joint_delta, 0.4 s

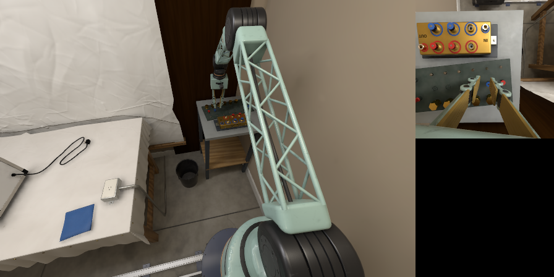R joints 5 65 65 0 51 4, 1015 -90 96, -2 0 -100, 16 99 -1, 31. Torso joints 254. Camera 55 194 859, 63 -13 -77, -20 -98 0

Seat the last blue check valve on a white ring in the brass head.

R492535458504495505500
